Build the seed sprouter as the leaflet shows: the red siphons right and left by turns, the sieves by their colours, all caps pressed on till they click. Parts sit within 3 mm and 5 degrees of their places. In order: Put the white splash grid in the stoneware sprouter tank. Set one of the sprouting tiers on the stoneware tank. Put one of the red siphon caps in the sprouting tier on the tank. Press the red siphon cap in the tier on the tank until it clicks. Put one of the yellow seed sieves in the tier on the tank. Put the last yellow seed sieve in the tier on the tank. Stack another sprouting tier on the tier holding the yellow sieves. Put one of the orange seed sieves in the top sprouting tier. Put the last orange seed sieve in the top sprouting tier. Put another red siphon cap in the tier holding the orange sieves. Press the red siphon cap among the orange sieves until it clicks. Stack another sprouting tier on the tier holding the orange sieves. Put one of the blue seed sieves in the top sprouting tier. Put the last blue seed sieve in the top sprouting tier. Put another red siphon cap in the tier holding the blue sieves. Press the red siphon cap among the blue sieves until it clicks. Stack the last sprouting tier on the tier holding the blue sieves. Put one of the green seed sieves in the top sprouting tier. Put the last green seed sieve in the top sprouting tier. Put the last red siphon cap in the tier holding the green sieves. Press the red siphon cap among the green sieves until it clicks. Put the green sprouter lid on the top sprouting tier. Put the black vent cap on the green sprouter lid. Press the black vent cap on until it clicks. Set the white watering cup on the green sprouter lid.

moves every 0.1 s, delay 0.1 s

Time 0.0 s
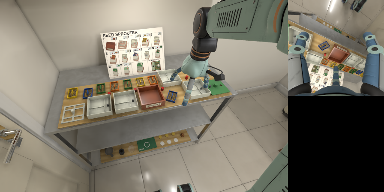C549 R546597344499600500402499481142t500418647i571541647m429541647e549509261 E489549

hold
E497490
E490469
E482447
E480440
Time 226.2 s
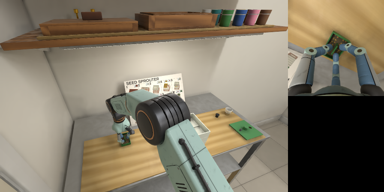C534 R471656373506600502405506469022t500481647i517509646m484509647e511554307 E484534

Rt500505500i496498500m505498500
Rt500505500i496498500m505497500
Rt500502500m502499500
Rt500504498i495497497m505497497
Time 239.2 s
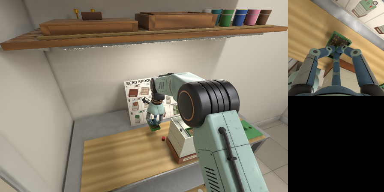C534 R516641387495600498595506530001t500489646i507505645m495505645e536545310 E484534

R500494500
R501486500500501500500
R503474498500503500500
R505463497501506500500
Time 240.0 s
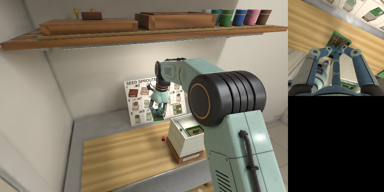C534 R520617385493600500599507513001t500489646i507505645m495505645e539537302 E484534

R525464487500528501500
R528476485500531501500
R528488485501531501500
R528495486501532501500
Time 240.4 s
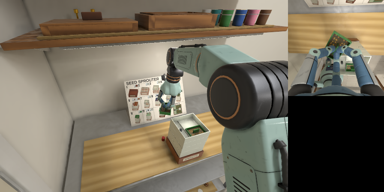C534 R531603379493600503596508472001t500489646i507505645m495505645e543529293 E484534

R529499485500533501500
R530501485500533501500
R528502485500531500500
R528502485500531500500
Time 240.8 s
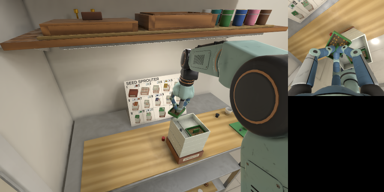C534 R544603373494600508571510430001t500489646i507505645m495505645e547523284 E484534

R526501487500529500500
R523501489500526501500
R516501492500519500500
R510501494499511500500
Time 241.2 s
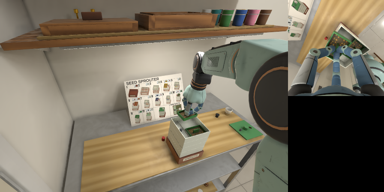C534 R554603368496599510536511407001t500489646i507505645m495505645e549520278 E484534

R504500497500505500500
hold
hold
hold
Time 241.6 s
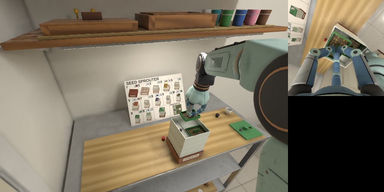C534 R556603366497599510530510405001t500489646i507505645m495505645e550519276 E484534

hold
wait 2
R501507501498500500500
R502514502496500500500
R502520502
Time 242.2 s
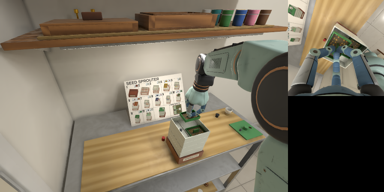C534 R556606367497600508530508405001t500489646i507505645m495505645e550520278 E484534

R501523501
R500519499
R500514499
R500509500
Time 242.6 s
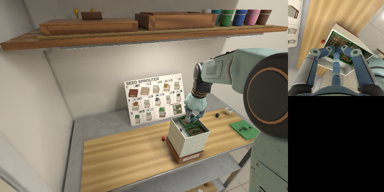C534 R557613367497600506530507405001t500489646i507505645m495505645e550521281 E484534

R500505500t500507496i493495495m507494495
Rt500502499i498498499m502498499
Rt500499500i501501500m499501500
R500500500t500497500i503502500m497502500
Rt500496500i503502500m496502500
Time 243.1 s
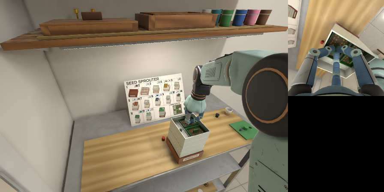C534 R557616367497600506530507405003t500488646i508505645m494505645e550522282 E484534

hold
Ri502501500m496502500
Rt500499500i503501501m496501501
Ri503501501m496501501
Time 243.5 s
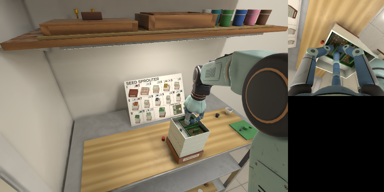C534 R557616367497600506530507405011t500484646i510507645m490507645e550522282 E484534

R500500499t500499500i503501501
hold
R500500499
hold
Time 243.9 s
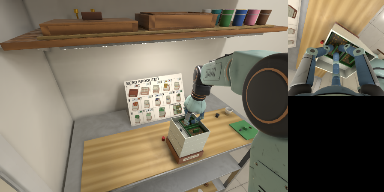C534 R557616366497600506530507405016t500483646i513508646m487508646e550522282 E484534

hold
R500493500
R500485500
R498477500499499499500
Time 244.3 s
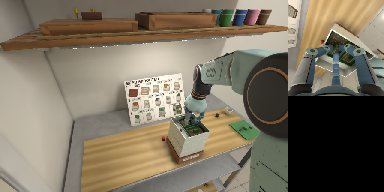C534 R557614366497600506530507405016t500483646i514508646m486508646e550521281 E484534

R493472503498497498500t500494500i506503500m494503500
R477476511495489496500t500493500i507504500m493504500
R460484518492481493500
R450497522489477491500
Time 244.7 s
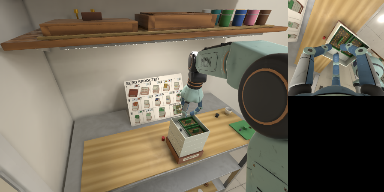C534 R550603369501600501541501409028t500478646i519511646m482511646e549522282 E484534

R449509522488476492500
R458526518490480495500
R469542514492485497500
R482552508495491498500
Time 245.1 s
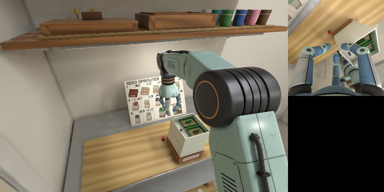C534 R533608376512599489565483426032t500476646i521512646m480512646e540533298 E484534

R492555504498496499500
R498551500
R500547500
R500533500
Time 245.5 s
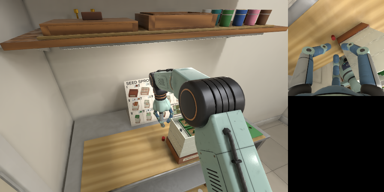C534 R528633378516598485570478432032t500476646i521512646m479512646e536543307 E484534

R500521500
R500509500
hold
R500500500
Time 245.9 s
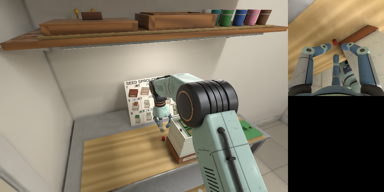C534 R528641379515598485570479432032t500476646i521512646m479512646e535545310 E484534

hold
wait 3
R501504495
R502510491500499500500
R503519489
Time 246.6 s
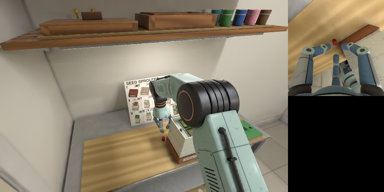C534 R528642377515598485570479432032t500476646i521512646m479512646e535545309 E484534

R502526490
R501527494500500501500
R500522498
R500518500
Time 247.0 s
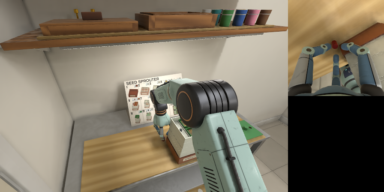C534 R529651374515598485571479433032t500476646i521512646m479512646e535546310 E484534

R500512500
R500506500
hold
hold
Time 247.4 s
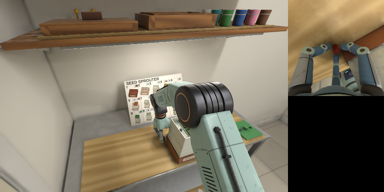C534 R529657374515598486571479433032t500476646i521512646m479512646e535548312 E484534

Rt500505500i497498500m503498500
hold
Rt500505500
Rt500505500i497498500m503498500
Rt500505500i497498500m503498500
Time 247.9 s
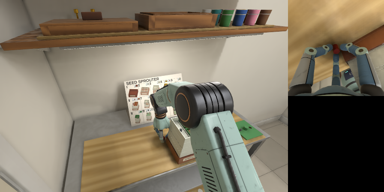C534 R529657374515598486571479433024t500482646i518511646m482510646e535548312 E484534

Rt500505500i497498500m503498500
Rt500505500i497498500m503498500
Rt500505500i496498500m504498500
Rt500502499i498498499m502499499
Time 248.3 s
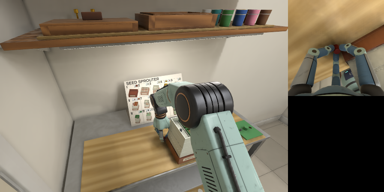C534 R529657374515598486571479433017t500487647i516509647m485509647e535548312 E484534

Rt500504497i493496496m507496496
Rt500507496i489493494m511494494
Rt500508495i490494494
Rt500507496m510495495
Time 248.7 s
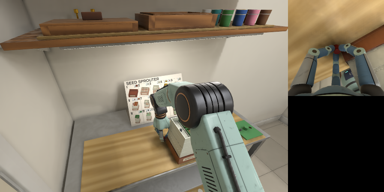C534 R529657374515598486571479433014t500488646i514508646m486508646e535548312 E484534

Ri490495495
R500497500
R500491500
R500480500
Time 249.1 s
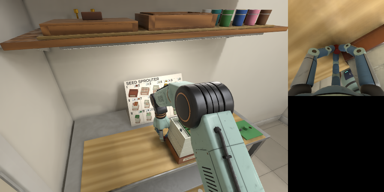C534 R529656374515598486571479433014t500488646i514508646m486508646e535548311 E484534

R500470500
R500467500
R500475500
R500485501
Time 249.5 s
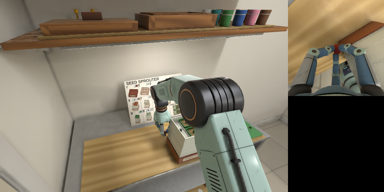C534 R529644374515598486571480433014t500488646i514508646m486508646e536543308 E484534

R500494500
R500499500
hold
hold
R500493500
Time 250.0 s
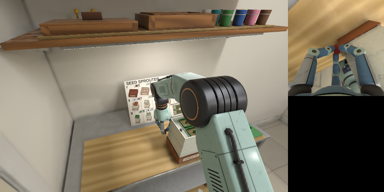C534 R529641374515598486571479433014t500488646i514508646m486508646e536542307 E484534

R500484500500499500500
R501470499500497500500
R501458499500493500500
R502448498499486500500
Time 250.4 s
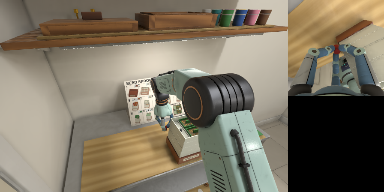C534 R529632374515598486573480435014t500488646i514508646m486508646e537539304 E484534

R502445496499479500500m511496495
R503449495499472499500
R504456494498467499500
R504464494498465500500
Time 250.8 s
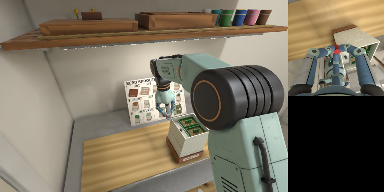C534 R530610372519598492591479465014t500488646i514508646m486508646e538532296 E484534

R504471494498465500500
R505478494498465500500
R505485495499466500500
R505491495499465500500
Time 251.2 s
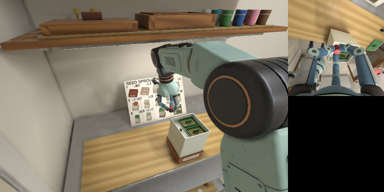C534 R532598370521598500596479516013t500488646i514508646m486508646e539525287 E484534

R504496494498466500500
R505500494498465500500
R505503494499466500500
R505503494499466500500
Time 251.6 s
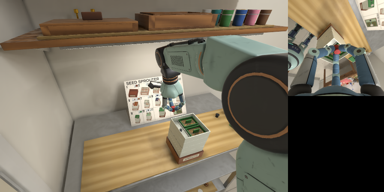C534 R534597368518598509576480562013t500488645i514508646m487508646e542521279 E484534

R505503494499465500500
R505503494499465500500
R505503494499465500500
R506504495499465500500
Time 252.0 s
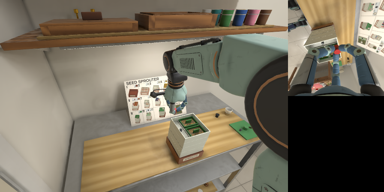C534 R536598365511598516534481592013t500488645i514508646m487508646e544518272 E484534

R506504495499465500500
R506504495499465500500
R505503495499465500500
R505503495499465500500
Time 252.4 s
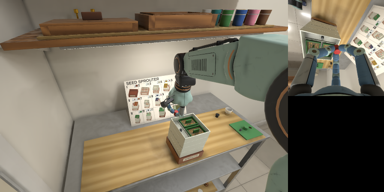C534 R538600363501598519483482597013t500488645i514508646m487508646e546516268 E484534

R505503495499466500500
R505504495499465500500
R506504495499465500500
R506503495499465500500t500505498m510497495
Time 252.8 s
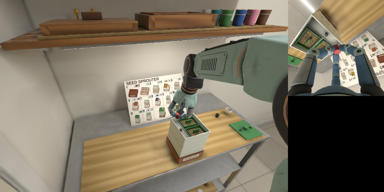C534 R540601361492598516437482576013t500488645i514508646m487508646e547516267 E484534

R505503495499465500500
R505504496500466500500
R505504495500465500500
R505503495499465500500
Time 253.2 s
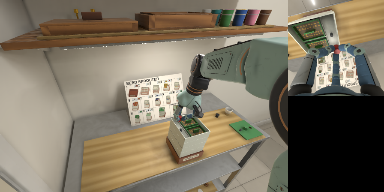C534 R542603359484598510408482535014t500488646i515508646m486508646e548516269 E484534

R505503495499465500500
R504504496500467500500
R504503497500471500500
R503502497500479500500
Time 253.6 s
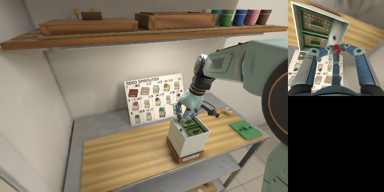C534 R544604356482598501403482485014t500488646i515508646m487508646e549517272 E484534

R501502498500488500500
R500501499500494500500
R500500500
hold
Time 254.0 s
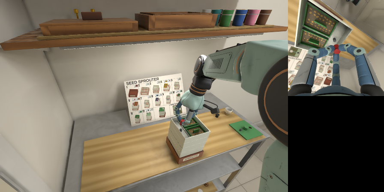C534 R545605356482598497407482469014t500488646i515508646m487508646e549518274 E484534

hold
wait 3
R500506500500500498500
R500512500499500496500
R500517500
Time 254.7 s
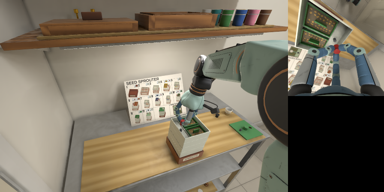C534 R545605356483598497406483469014t500488646i515508646m487508646e549518274 E484534

R500519500
R500516500
R500511500t500505498i492497496m508497496
R500506500t500502499i497499499m503499499
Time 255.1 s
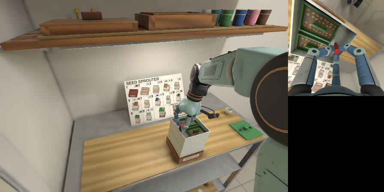C534 R545613355485599496406485469014t500488646i515508646m487508646e549519277 E484534

Rt500499500i501500500m499501500
Rt500498500i502501500m498501500
hold
hold
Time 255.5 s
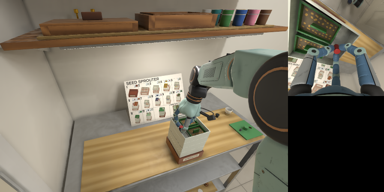C534 R545614356485599497406485469017t500486646i516509646m485509646e549519277 E484534

Rt500497500i502501500m498501500
R500499499t500496500
R499498499t500495500i500501500
R499497499t500496500
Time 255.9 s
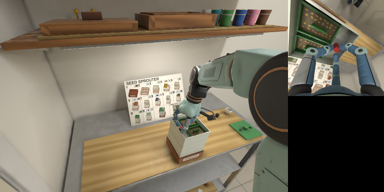C534 R545614355485599497406485469022t500483646i518510646m483510646e549519277 E484534

R499497499i500501500
R500498499m499500501
R500498500
R500499500
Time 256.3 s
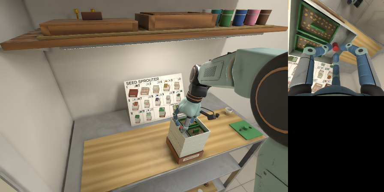C534 R545613355485599497406485469025t500479646i518511646m483510646e549519276 E484534

hold
hold
R499498500501500498500
R499496500501500496500
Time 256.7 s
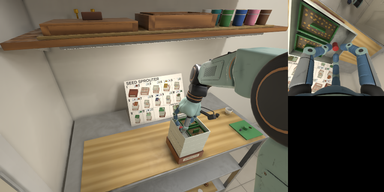C534 R545613355485599497406485469026t500479646i518511646m482510647e549519276 E484534

R498495500501500495500
R499495500501500495500t500504501i497498501m505498500
R499497500502500495500
R499499500502500495500t500505500i496498500m505497500
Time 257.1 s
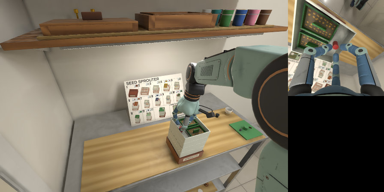C534 R544611355493600499405493469022t500481647i517510647m484509647e548518274 E484534

R499499500501500495500t500506500i495497500m505497500
R500500500501500495500t500506500i495497500m505497500
R500500500t500505500i495497500m505497500
R500500500t500506500i495497500m505497500
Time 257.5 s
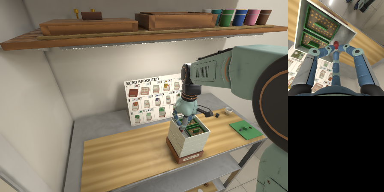C534 R544611355500600501405500469009t500488647i512507647m489506647e547518273 E484534

Rt500506500i495497500m505497500
R500501500t500506500i495497500m505497500
R500505500t500502499i496498499m502498499
R500509500t500506497i494496496m507496496
